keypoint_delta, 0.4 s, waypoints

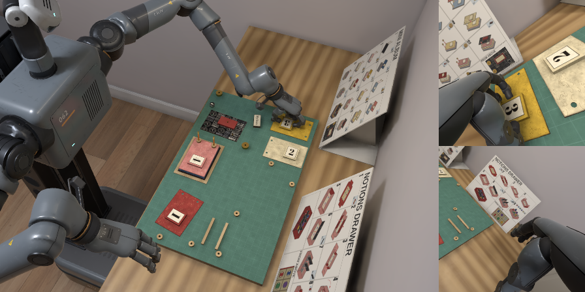R -197 900 367, 0 100 1, 99 0 -13, 96, tips 17 -13 122, 29 106 123, 6 107 125, -18 107 121. L 244 1186 962, 0 100 1, -98 0 19, 23, tips 17 -19 108, 26 -74 108, 6 -44 65, -13 -41 58. Base. Camera 1205, 0 81 59, 100 0 0

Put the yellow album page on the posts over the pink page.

R500500500500500499500500501t500500500 L499477500515501495486500501t501494499i500507498m500499498r500497498 B500500500
